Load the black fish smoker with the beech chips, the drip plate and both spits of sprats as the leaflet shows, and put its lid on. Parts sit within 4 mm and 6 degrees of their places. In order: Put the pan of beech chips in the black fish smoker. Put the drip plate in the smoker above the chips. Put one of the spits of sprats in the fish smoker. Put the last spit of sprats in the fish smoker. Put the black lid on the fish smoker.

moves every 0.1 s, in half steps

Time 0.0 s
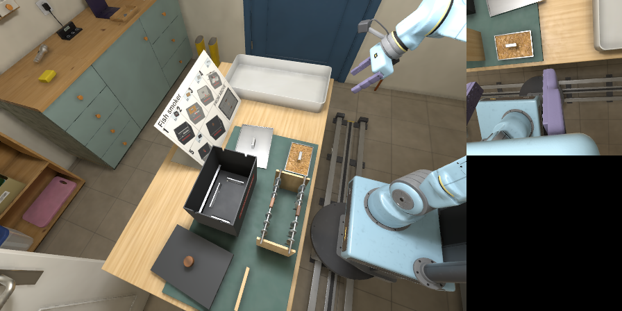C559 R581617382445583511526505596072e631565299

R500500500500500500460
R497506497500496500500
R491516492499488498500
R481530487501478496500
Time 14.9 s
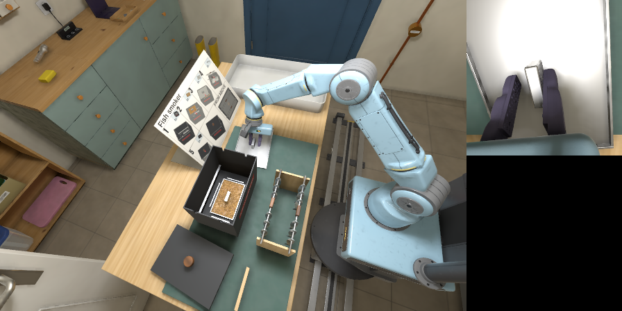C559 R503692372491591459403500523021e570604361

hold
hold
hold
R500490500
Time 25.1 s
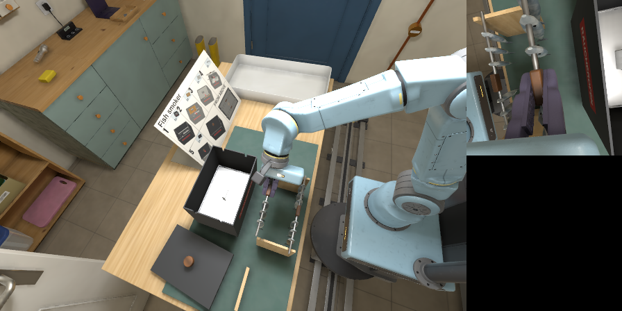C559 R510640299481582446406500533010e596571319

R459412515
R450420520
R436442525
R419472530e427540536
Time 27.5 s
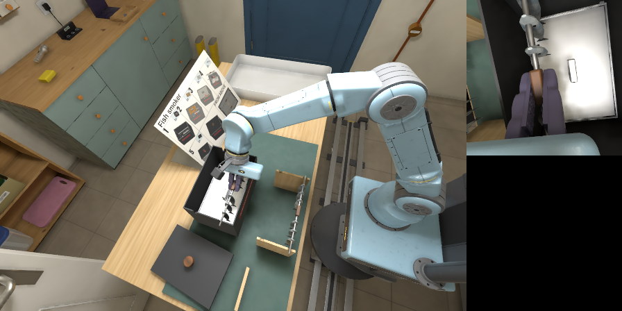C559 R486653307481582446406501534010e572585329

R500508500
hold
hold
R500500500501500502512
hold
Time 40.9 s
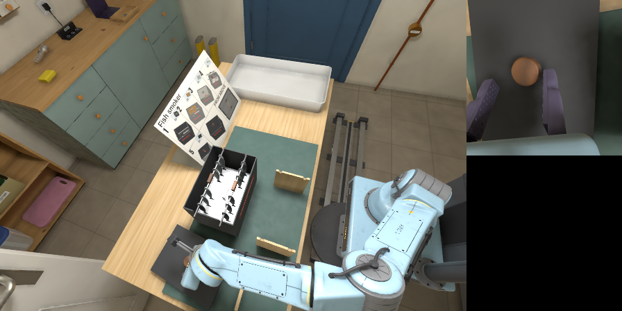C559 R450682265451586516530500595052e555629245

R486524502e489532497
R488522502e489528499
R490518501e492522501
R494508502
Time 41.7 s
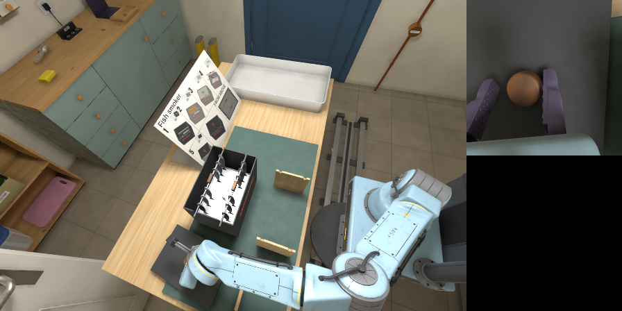C559 R447687265451586516530500595050e552635245

R500500500500500500460
R500500500500500500460
R500500500500500500467
hold
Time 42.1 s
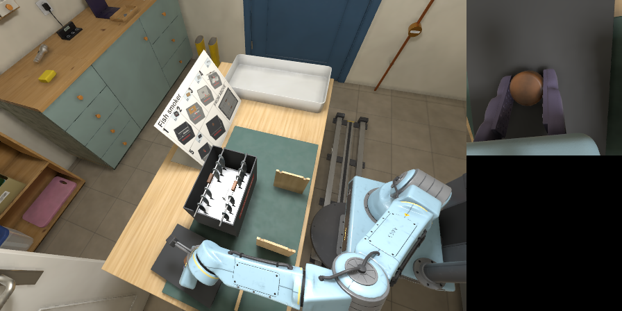C559 R447687265451586516530500595031e552635245

R500498500
R500484500
R500462500
R500430500
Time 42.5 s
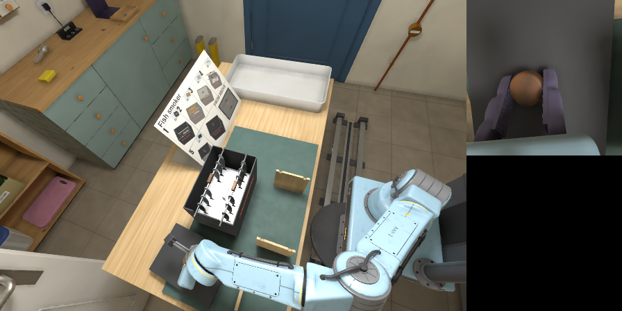C559 R447682265451586516530499595031e552634245

R500404500
R501390502
R503388501
R504388505
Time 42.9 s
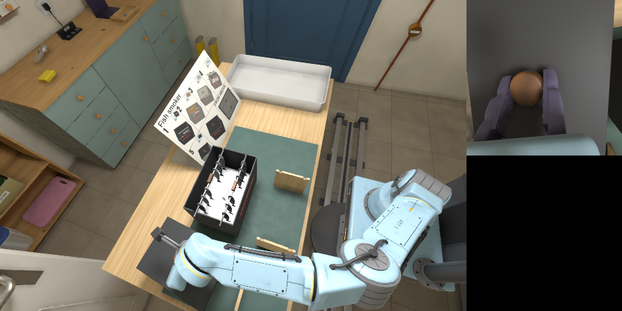C559 R447659265451586516530499595031e553625250

R506390513501498502500
R508408518501490502500
R511432520501478502500
R511452522501470502500
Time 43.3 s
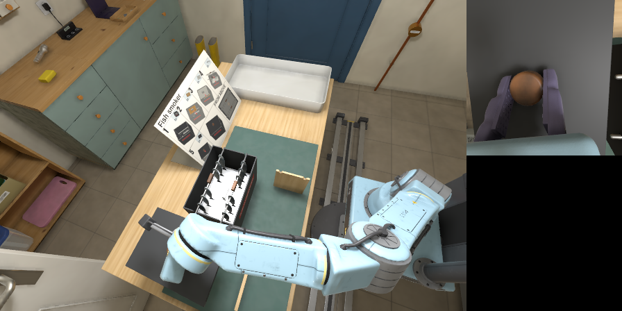C559 R449642269449585511519499598031e554615257

R514464523499466503500
R515476529499464503500
R519484532499464503500
R521490533498464501500
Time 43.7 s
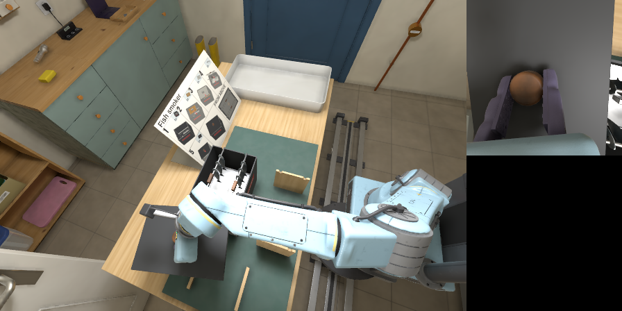C559 R452638275447585496491499600031e559605263

R521494533498462501500
R520496536499462503500
R519496534499464503500
R521496533498464501500e505476541
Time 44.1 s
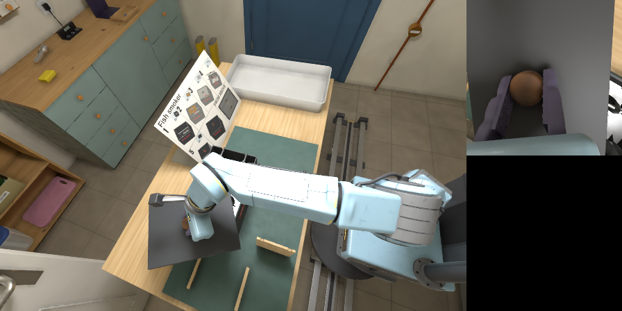C559 R456638283450584480463500593031e562597273

R522496535498464501500e501480544
R522498535499464503500
R522498537499464503500
R522498537500464500500
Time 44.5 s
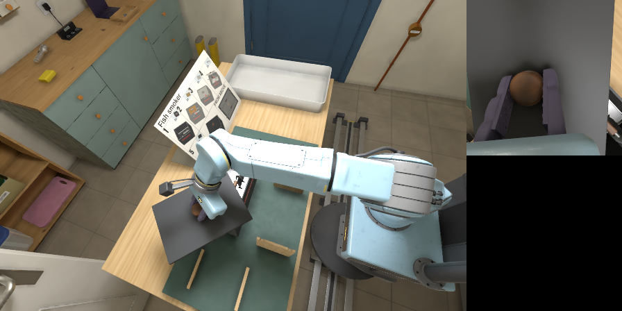C559 R461638290456583466439500579031e562593283

R522496537500462500500
R522496535498462501500
R522498537498464501500
R522500537498464501500
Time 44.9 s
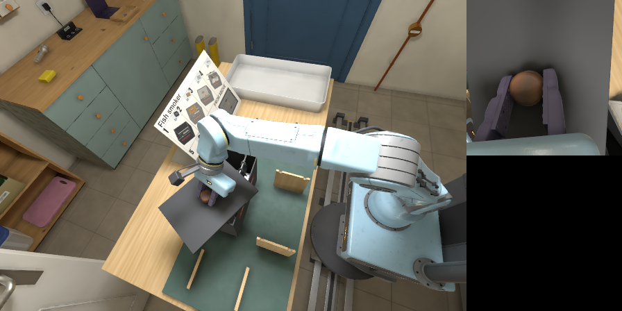C559 R466638298467583455419500559031e560592294

R522498537498464501500
R522498537498464501500
R522498537498462501500
R522500535497466499500
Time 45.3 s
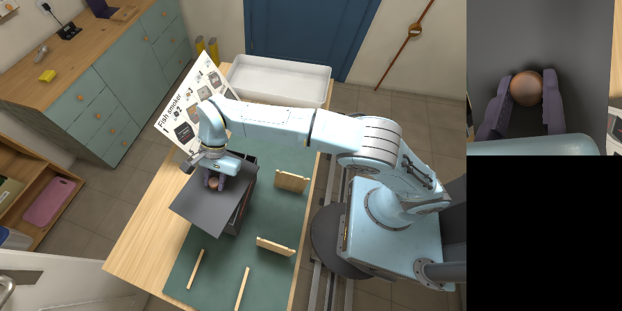C559 R471638306481582446406500534031e557593304

R521500533499468498500
R516498524500476500500
R509498516500484500500
R504500507
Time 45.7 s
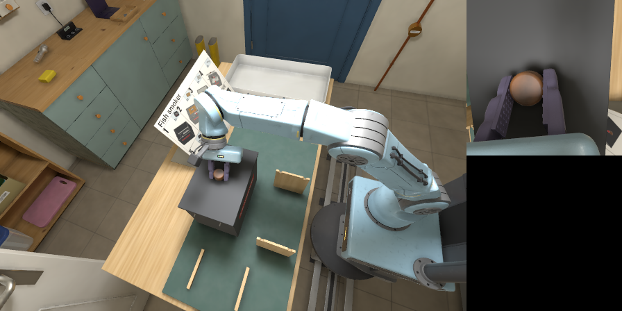C559 R473638311490582444402500518031e555596310

R501500504
hold
hold
R502508499
R502518499
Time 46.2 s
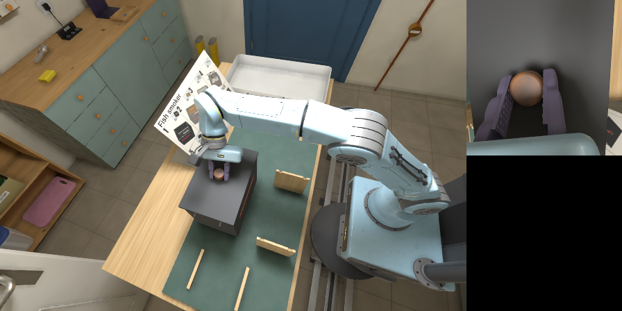C559 R474639311490582444402500518031e555596311

R502520499502500499500
R501518502
R500516500
R500516500499500498500
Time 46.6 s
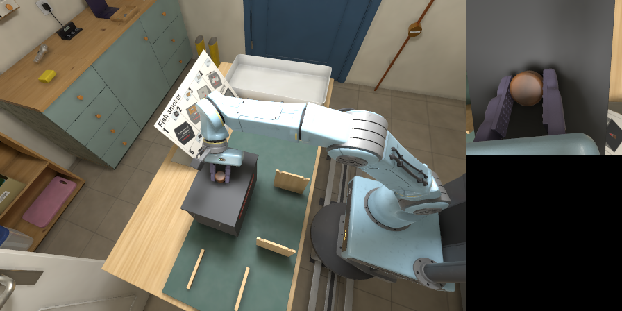C559 R474643311490583444402500518031e555596310

R502508499
hold
R500506500
hold
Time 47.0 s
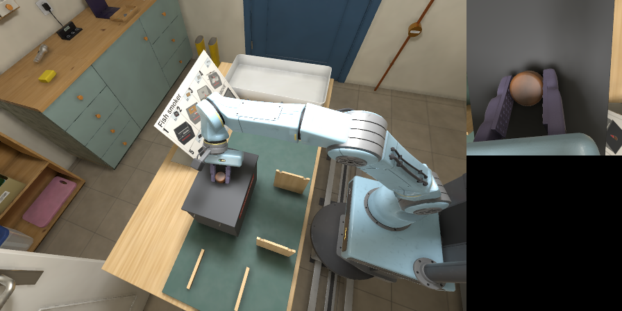C559 R474644311490582444402500518031e555596310

R500498500
hold
hold
hold
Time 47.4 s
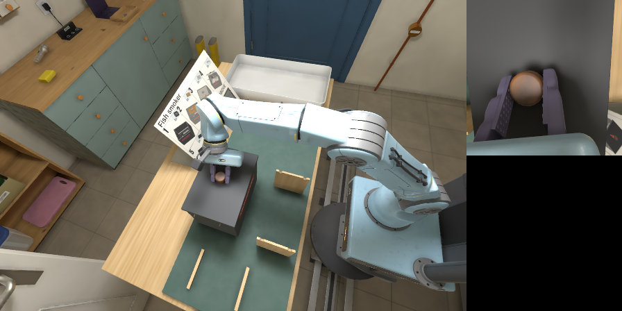C559 R474644311490582444402500518031e555596310

R500500500500500500521
hold
hold
hold
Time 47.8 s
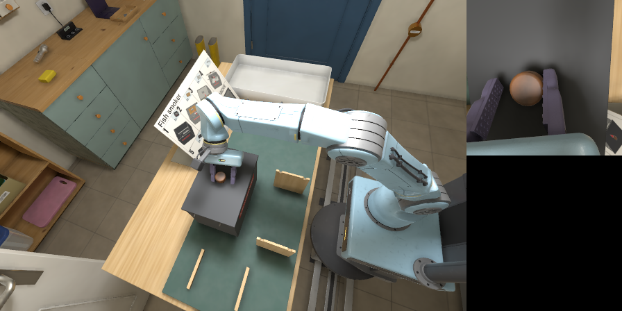C559 R474644311490582444402500518052e555596310

hold
R498496507
R496488514
R504472526
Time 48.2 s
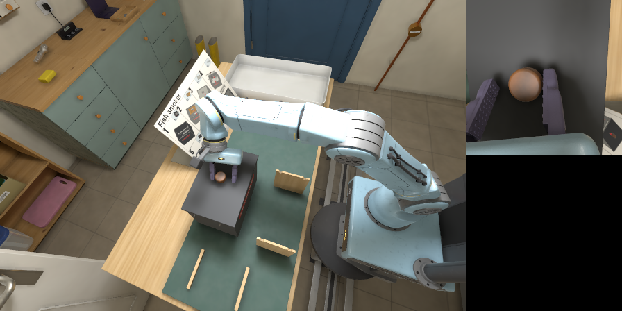C559 R473643312490582444402500518052e554597311

R515456535
R539454538
R564464536
R582470533
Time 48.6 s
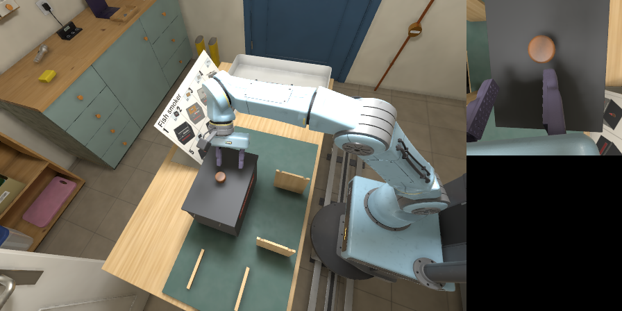C559 R479635319490582444402500518052e560591314

R584474534
R582478533
R576480528
R559484521
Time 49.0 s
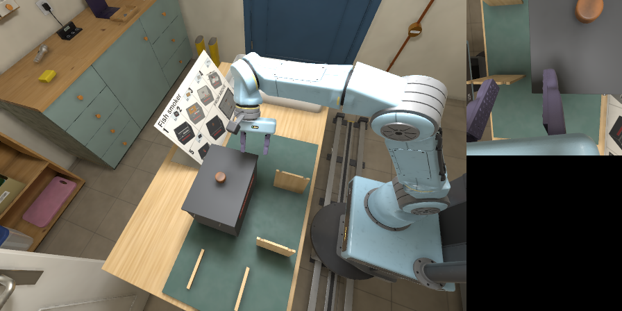C559 R497629326490582444402500518052e575581315

R540490514
R521496508
hold
hold
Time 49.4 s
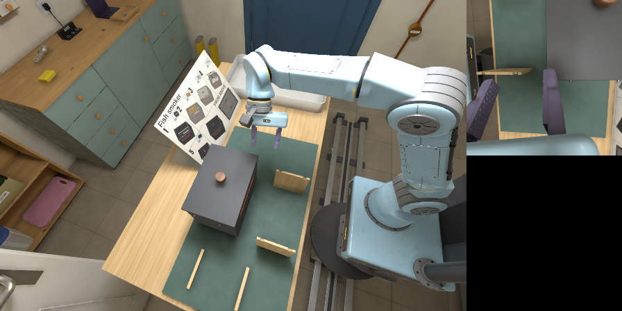C559 R504627329490582444402500518052e579578316

hold
hold
hold
hold
